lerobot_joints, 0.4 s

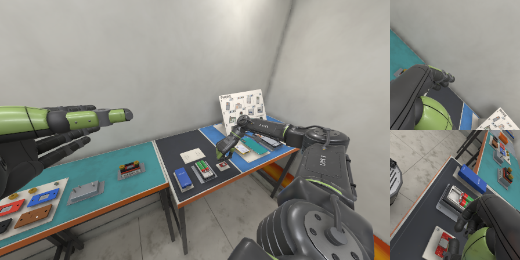R joints 100 89 -113 78 -47 78 85, 359 -499 47, 2 4 -100, 25 97 5, 3, tips 18 33 104, 19 59 105, 6 43 73, -10 40 65, -21 39 59. L joints 108 22 -52 138 -120 91 -9, 307 -75 460, 22 -97 -14, -95 -24 22, 96, tips 15 12 123, 21 -106 124, 4 -106 125, -13 -107 122, -28 -104 102. Torso joints 367. Camera 89 -62 539, 64 -56 -52, -66 -75 0
{"right_j1.pos": 100.1, "right_j2.pos": 88.8, "right_j3.pos": -113.0, "right_j4.pos": 78.3, "right_j5.pos": -46.6, "right_j6.pos": 77.6, "right_j7.pos": 84.6, "right_grip.pos": 3, "right_thumb_x.pos": 18.0, "right_thumb_y.pos": 32.9, "right_thumb_z.pos": 104.5, "right_index_x.pos": 18.7, "right_index_y.pos": 58.9, "right_index_z.pos": 105.0, "right_middle_x.pos": 6.2, "right_middle_y.pos": 43.5, "right_middle_z.pos": 73.0, "right_ring_x.pos": -9.9, "right_ring_y.pos": 40.4, "right_ring_z.pos": 65.0, "right_little_x.pos": -21.1, "right_little_y.pos": 39.3, "right_little_z.pos": 58.6, "left_j1.pos": 108.1, "left_j2.pos": 21.8, "left_j3.pos": -51.8, "left_j4.pos": 137.5, "left_j5.pos": -120.2, "left_j6.pos": 91.1, "left_j7.pos": -9.0, "left_grip.pos": 100, "left_thumb_x.pos": 15.0, "left_thumb_y.pos": 12.0, "left_thumb_z.pos": 123.1, "left_index_x.pos": 21.1, "left_index_y.pos": -105.6, "left_index_z.pos": 124.2, "left_middle_x.pos": 4.0, "left_middle_y.pos": -106.2, "left_middle_z.pos": 125.3, "left_ring_x.pos": -12.6, "left_ring_y.pos": -106.9, "left_ring_z.pos": 121.5, "left_little_x.pos": -28.1, "left_little_y.pos": -104.4, "left_little_z.pos": 102.2, "t1.pos": 367.1}

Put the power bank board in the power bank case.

{"right_j1.pos": 97.2, "right_j2.pos": 87.6, "right_j3.pos": -114.4, "right_j4.pos": 77.4, "right_j5.pos": -45.6, "right_j6.pos": 74.4, "right_j7.pos": 81.8, "right_grip.pos": 10, "right_thumb_x.pos": 17.6, "right_thumb_y.pos": 29.2, "right_thumb_z.pos": 106.3, "right_index_x.pos": 18.0, "right_index_y.pos": 64.2, "right_index_z.pos": 107.9, "right_middle_x.pos": 6.2, "right_middle_y.pos": 43.5, "right_middle_z.pos": 75.1, "right_ring_x.pos": -9.7, "right_ring_y.pos": 40.3, "right_ring_z.pos": 66.8, "right_little_x.pos": -21.5, "right_little_y.pos": 38.5, "right_little_z.pos": 59.7, "left_j1.pos": 108.1, "left_j2.pos": 21.7, "left_j3.pos": -51.8, "left_j4.pos": 137.5, "left_j5.pos": -120.2, "left_j6.pos": 91.1, "left_j7.pos": -9.0, "left_grip.pos": 100, "left_thumb_x.pos": 15.0, "left_thumb_y.pos": 11.9, "left_thumb_z.pos": 123.1, "left_index_x.pos": 21.1, "left_index_y.pos": -105.6, "left_index_z.pos": 124.2, "left_middle_x.pos": 4.0, "left_middle_y.pos": -106.2, "left_middle_z.pos": 125.3, "left_ring_x.pos": -12.6, "left_ring_y.pos": -106.9, "left_ring_z.pos": 121.5, "left_little_x.pos": -28.1, "left_little_y.pos": -104.4, "left_little_z.pos": 102.2, "t1.pos": 367.1}
